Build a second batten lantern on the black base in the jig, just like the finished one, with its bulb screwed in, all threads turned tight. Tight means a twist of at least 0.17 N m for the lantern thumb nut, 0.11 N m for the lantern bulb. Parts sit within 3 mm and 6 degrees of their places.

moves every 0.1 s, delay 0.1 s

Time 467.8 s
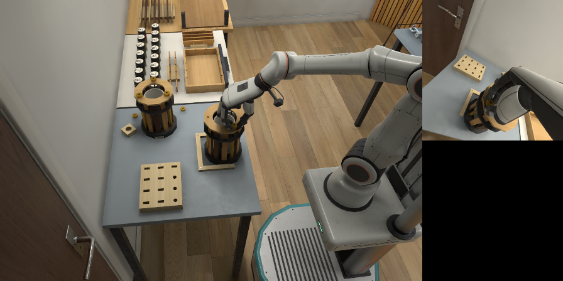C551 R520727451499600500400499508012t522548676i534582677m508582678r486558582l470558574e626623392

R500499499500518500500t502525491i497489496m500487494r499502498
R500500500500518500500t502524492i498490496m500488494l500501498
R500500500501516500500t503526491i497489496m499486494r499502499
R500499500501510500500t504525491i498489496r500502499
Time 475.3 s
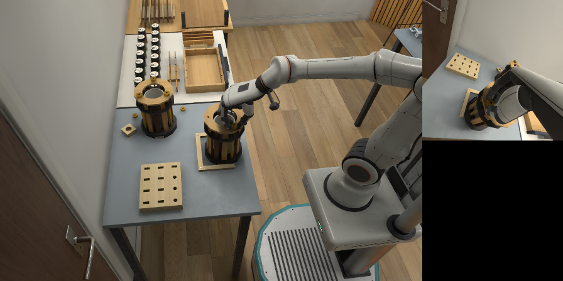C551 R520727451499600500403499522013t518549676i534582678m508584677r486558581l469558574e630623390

R501500501501518500500t509535486m500484492r499502498l500501499
R500500501501517500500
R500500501501516500500
R500500501501511500500
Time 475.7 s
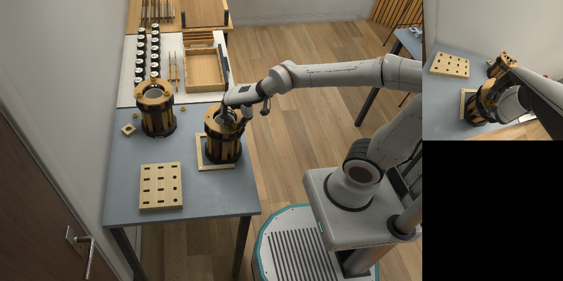C551 R520727451498600500410498544013t516549676i534582678m509585678r486560580l469559573e634624388

Rt512535485m499482491r500501499
R500499502500501499500
Rt514535485
hold
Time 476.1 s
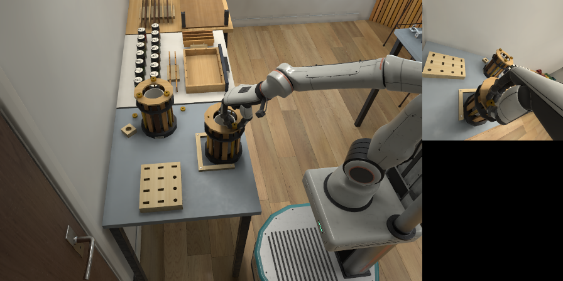C551 R520727451499600501415498552013t515549675i533581677m509586677r486561579l469559572e635624389

hold
R501500501500506500500
R501500501500513500500t515536486
R500499501500516499500
R500499501500518499500
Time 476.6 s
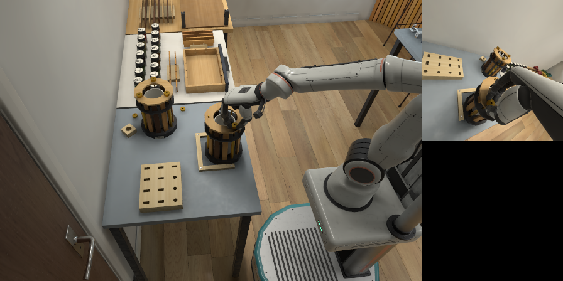C551 R520727450498600501419498559012t520549675i533580677m509586678r486561579l469559572e636624389

R500500501500520500500
R500499502500521500500
R500499502500521500500t510534486m498480491
R500499502500520499500
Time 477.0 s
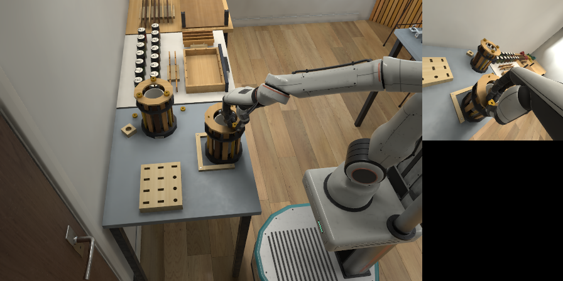C551 R520727450499600501439499579012t519549676i533579677m509586678r486561579l469559572e634624392

R500499501500520499500
R500499501500520499500
R501499501500517499500t515534486i497488495
hold
